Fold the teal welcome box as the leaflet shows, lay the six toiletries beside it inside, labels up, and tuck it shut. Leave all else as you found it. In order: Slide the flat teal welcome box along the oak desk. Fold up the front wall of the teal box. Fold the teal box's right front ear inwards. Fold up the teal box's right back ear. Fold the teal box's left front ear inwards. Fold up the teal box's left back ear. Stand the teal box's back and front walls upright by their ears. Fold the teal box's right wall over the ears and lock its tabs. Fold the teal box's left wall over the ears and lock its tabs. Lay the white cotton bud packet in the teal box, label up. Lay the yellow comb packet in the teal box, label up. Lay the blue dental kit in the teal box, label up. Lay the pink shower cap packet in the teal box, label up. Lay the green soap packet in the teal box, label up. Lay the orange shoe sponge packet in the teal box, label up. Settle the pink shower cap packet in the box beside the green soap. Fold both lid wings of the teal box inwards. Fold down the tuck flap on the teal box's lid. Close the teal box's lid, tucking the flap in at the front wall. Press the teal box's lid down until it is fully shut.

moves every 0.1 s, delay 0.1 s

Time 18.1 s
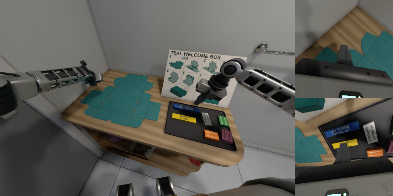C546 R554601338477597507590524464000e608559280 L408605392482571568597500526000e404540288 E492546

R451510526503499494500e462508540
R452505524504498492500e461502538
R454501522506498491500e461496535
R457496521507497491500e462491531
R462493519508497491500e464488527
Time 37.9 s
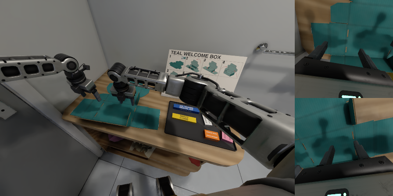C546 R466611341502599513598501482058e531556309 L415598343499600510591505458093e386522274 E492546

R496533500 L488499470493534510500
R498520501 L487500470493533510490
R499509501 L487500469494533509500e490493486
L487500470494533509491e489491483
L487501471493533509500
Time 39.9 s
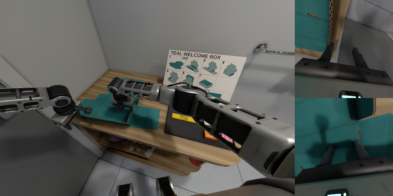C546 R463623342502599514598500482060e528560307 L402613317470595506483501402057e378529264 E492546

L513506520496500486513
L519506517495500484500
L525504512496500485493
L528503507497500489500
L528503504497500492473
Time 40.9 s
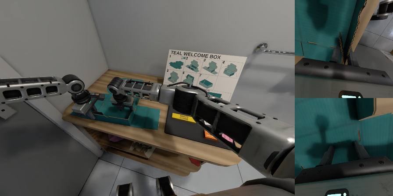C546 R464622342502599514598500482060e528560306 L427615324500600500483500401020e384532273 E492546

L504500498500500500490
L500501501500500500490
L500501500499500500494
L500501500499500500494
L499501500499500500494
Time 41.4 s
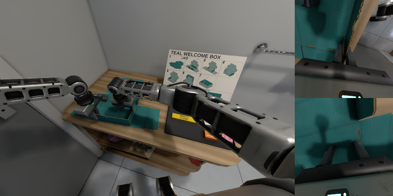C546 R463622342502599514598500482060e528560306 L428615324500600501483501401010e385532273 E492546

L499500499499500500495
L499500499499500500520
hold
hold
L499501501500500500497
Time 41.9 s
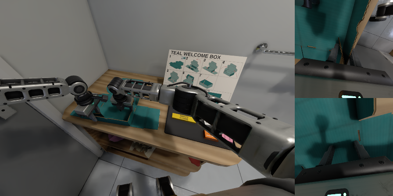C546 R463622342502599514598500482060e528560306 L428614324500600500483500401031e384532273 E492546

hold
hold
L500498501
L500485501
L499471503500499499504
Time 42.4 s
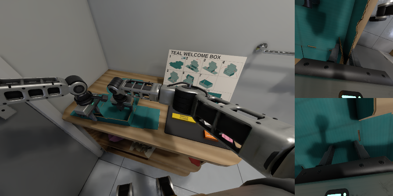C546 R463622342502599513598500482060e528560306 L428612324500600500483500401028e384531272 E492546

L497468510500491497500
L494473520501481496503
L491486529502473494500e502496502
L489498534503468492503e504501505
L488503537503465492500
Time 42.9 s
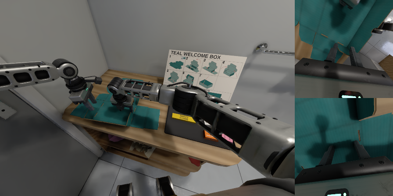C546 R463623342502599514598500482060e528560306 L424601336509599505522503403039e384528272 E492546

L488504537503465492504
L488504537503465491500
L487503537504465491503
L487503537504465492500e510504511
L487504538503465492504
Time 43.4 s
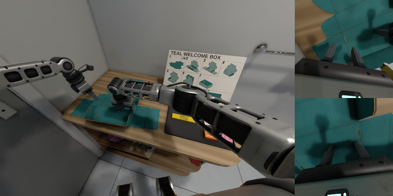C546 R463623342502599514598500482060e528560306 L417602356516597520579500439046e389532278 E492546

L487508538503465492500
L487517534503467493500
L492533523503478495500
L497546512502490498500
L500540504501496500500
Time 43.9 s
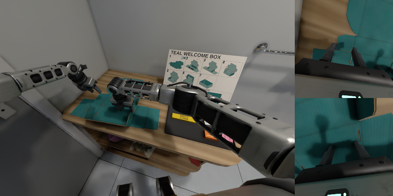C546 R463622342502599514598500482060e528560306 L412618371514594532598491483050e398542284 E492546

L502525501
L502512500500501500500
L501505500
hold
hold
hold
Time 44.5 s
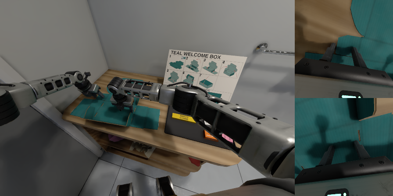C546 R463622342502599514598500482060e528560306 L412622371514594532598491483050e401546285 E492546

hold
L500502500
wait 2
L504502499
L508502499e501496501
L507499499
L505496500
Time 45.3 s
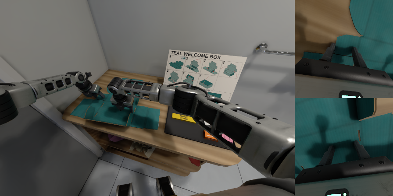C546 R463623342502599514598500482060e528560306 L413622370513594533598492483051e401545285 E492546

L505493500
L506490500
L507488499
L509487499
L512486498
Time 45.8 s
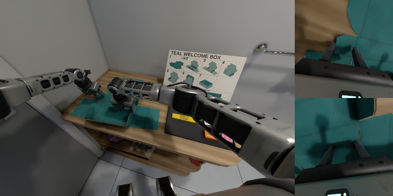C546 R464623342502599514598500482060e528560306 L415616370513594533598492483052e399542285 E492546

L512488498
L504505500496501499500
L493524503492501499500
L492529503492501498500
L499517501496501498500
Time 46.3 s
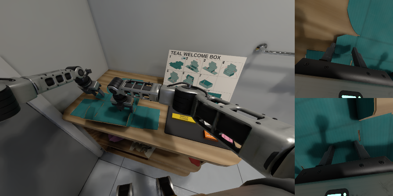C546 R463623342502599514598500482060e528560306 L413622370514596524598490483050e406546288 E492546

L505502499
L508490499499500498500
L511483498499500497500
L515481498499500495500
L519483497498500494500e495489499
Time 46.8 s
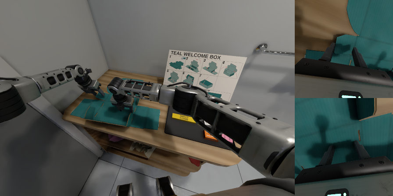C546 R464623342502599514598500481060e528560306 L416614370517596524598487484052e404543288 E492546

L523486496498501493500e496490500
R501506500 L526490495498501493500
L529497494497501492500
L533503494497501491500
L536510493496501488500
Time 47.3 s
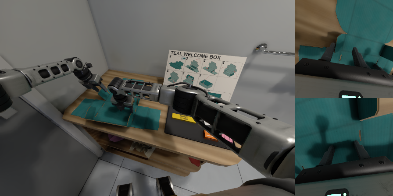C546 R464623342502599514598500481060e528560307 L424606370524594524596479484052e401538287 E492546

L538518492495501485500
L535529492495502484500
L526539494496502484500
L516535499497500485500
L512517499499500489500
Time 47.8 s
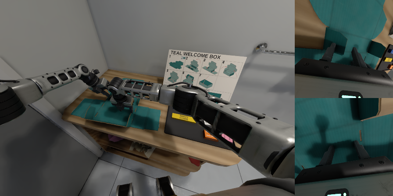C546 R464622341502599513598500482060e528560306 L439615366548586518588455485050e405548287 E492546

R500506501 L505511499499500494500
L502508500
R501506501 L502506501
L500501501500501502500
L494484502502501510500e488478499
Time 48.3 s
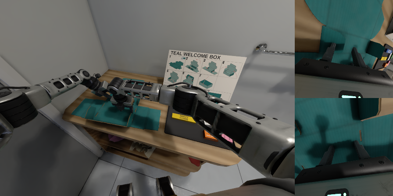C546 R464623341502599513598500482060e528560306 L440617366549585517587453485049e407551288 E492546

L487466502503500518507
L484457498501501523500
R503499501 L487464492498501524519
R512478500500499500500 L491481482498501518500
R522457500500497500503 L496495474498501512519
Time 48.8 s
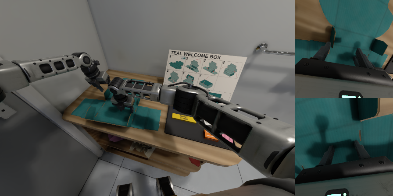C546 R467616341502599513599500483062e532559307 L434600360515597517598488483089e400531286 E492546

R531452499499493500500e539480515 L498501471498500509500e488485491
R533460501498486500509 L501505472498500507514e490488492
R524474507497474500500 L504514475498500506500e495495496
R512487512495464500509 L509524479498501505500
R505494515495461500500 L514534487499501503500
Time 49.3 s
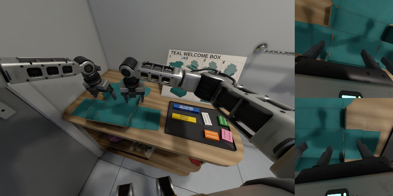C546 R479601344498600509598500520082e547550313 L436606347503599514599499483109e396527284 E492546

R503497515495461500509 L516538494
R502499515496460500500 L514535498
R501499515496460500509 L510530499
R501500515496461500500 L505524499
R502502515496461500509 L501517500e506506503
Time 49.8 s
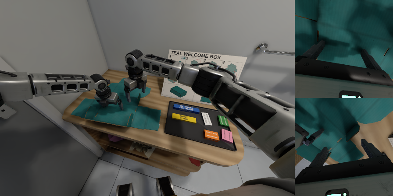C546 R480601352496600497558505582100e542547313 L442622345502599513598500482109e401536287 E492546

R500500497501507500500 L500502501
L501502500
hold
R500500501
hold
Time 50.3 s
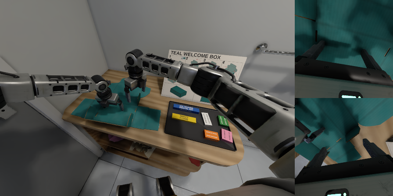C546 R480600352495600499563504578108e543547313 L442623346502599514598500482109e402536287 E492546

R501500501500497500500
R503500506498483500500 L499502500
R505502511496469500500 L499504500
R505511511496468500500 L499505500
R503523509497474500500 L499507500
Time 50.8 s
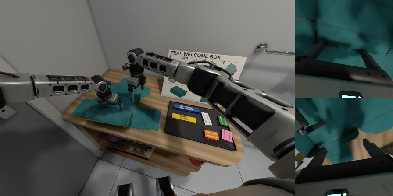C546 R482602355497600493531508595108e538547313 L442623346503599514598500482109e401536287 E492546

R500533505499485500500 L499509500
R497535501 L499510500
R497523499
R498508498
R499502496500500500500
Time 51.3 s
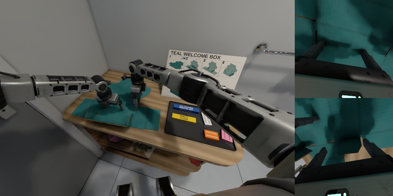C546 R481615356498600492518509598108e533552311 L442623346502599514598500482109e401537288 E492546

R499500495
R498494493499500500500
R497489490498500500500
R496487488497500500500e507493503
R496488486
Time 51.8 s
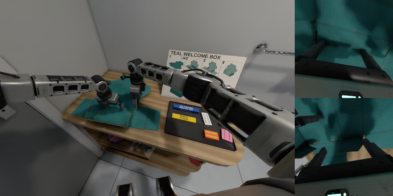C546 R481610352498600492519509598110e537550312 L442623346503599514598500482109e401536287 E492546

R496489485496499501500
R495491483495499501500
R494493481
R495495480495500501500
R495498479
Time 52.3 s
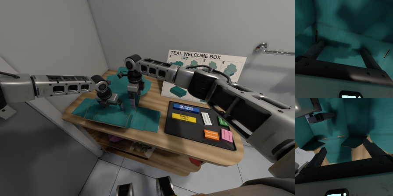C546 R479604345498599489518511598110e542549313 L442623346503599514598500482109e401537288 E492546

R495501479495500500500
R495503478494499500500
R495506478
R495510478
R496513479497500500500
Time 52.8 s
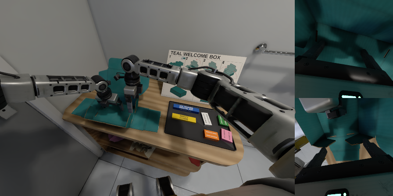C546 R477603336497599488518513598109e544551313 L442623346503599514598500482109e401537288 E492546

R498515485501500499500
R500516494504500499500
R501514500
R501513503497500500489
R501514505497500499500
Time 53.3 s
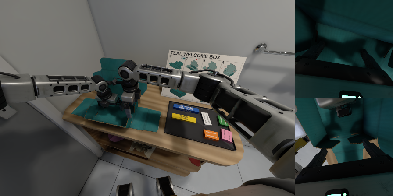C546 R476605333498600495518505598095e545552313 L442623346503599514598500482109e401537288 E492546

R500514505497500499486
R501516506498500499500
R501515505500500500487
R502517505502500499500
R502515504503500499486 L500506500
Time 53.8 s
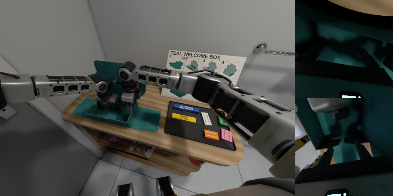C546 R476606335499600499518501598065e544552313 L442623346503599514598500482109e401537288 E492546

L501486501
L500462501500499500491
L495448500502500500500e485470490
L487452497505501499465e479471484
L472472492510500498500e466483471
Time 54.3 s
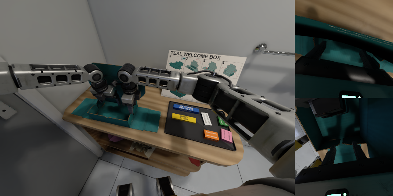C546 R475607335499600501518499598049e545553313 L438602345503598520598500481068e395526283 E492546

L459493488514500497468e457496459
L456506489515500496500
L463513493514500497497
L479523503508500498500
L494532512503500499500
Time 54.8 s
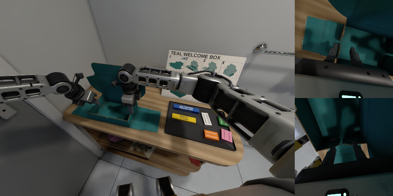C546 R476607335499600501518499598050e545553313 L421607341508591541598500482037e378529265 E492546

L502535516
L503532515e513513517
L501519509e510506513
L500507503500500501463e503501504
Re500503500
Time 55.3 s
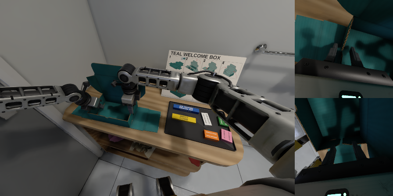C546 R476607335499600501518499598049e545552313 L422619346507591542598500482036e383534271 E492546

hold
hold
hold
hold
R510491497500505501507
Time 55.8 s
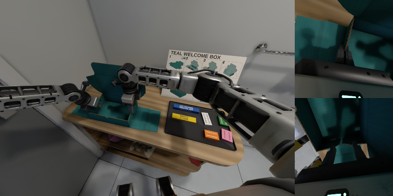C546 R476607334499600501519499598050e545552313 L422619346508591542598500481003e383534271 E492546

R518475493501511503500
R523477493503521508496
R526494493505531511481
R528504495506535513500
R529504495506535513490
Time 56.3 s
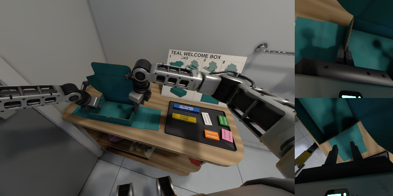C546 R488600331486598512559499581037e567554310 L422619346508590542598500481003e383533270 E492546

R529504495506535513500
R529504496506535513490 L500501500499500500500
R530504496506536513500e537509477 L499501500499500498500
R530504496506536513491 L498501499499501496500
R530504495506535513500 L497501499498502494500
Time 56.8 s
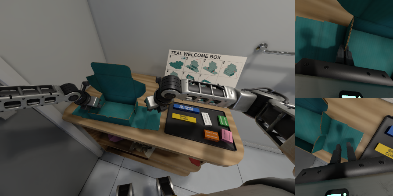C546 R507603328478589539597515521007e588561298 L421619346512591541598496480003e382534270 E492546

R530506495506534513493 L497500499498501494500
R527516496506531511500
R522525497505525509500 L500501500500500499500
R512527499503515505500
R502525500501505502500
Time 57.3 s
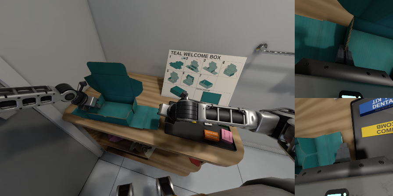C546 R518612326484582555593531481000e598569285 L420619346516590540598492479003e381535268 E492546

R497524501500500501500e499506497
R496522500500500502500
R491514502501500504500
R486505503501500506500
R484494504502500512500 L501501500500500504500
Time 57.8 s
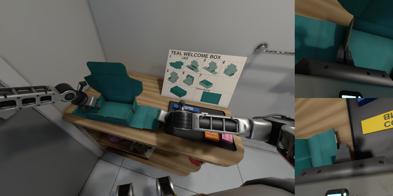C546 R514620327479581555591537481000e596572284 L421619346516590540598492479003e381534268 E492546

R482487504504500517500 L502501499501500508500
R480485504504499518500 L504501499501500506500
R479485504504499516500
R478480504502500510500 L502501500
R478475504e485501516
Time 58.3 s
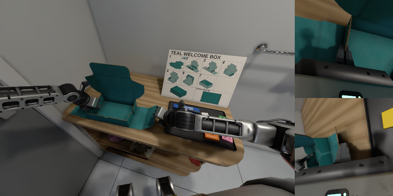C546 R504612329459569560577561483000e597574281 L421619346509591541598500479003e382534270 E492546

R475474505500500498500e476500525
R471476506500499496512
R471481506499499494500
R472487506498500492534
R472493505497500490500
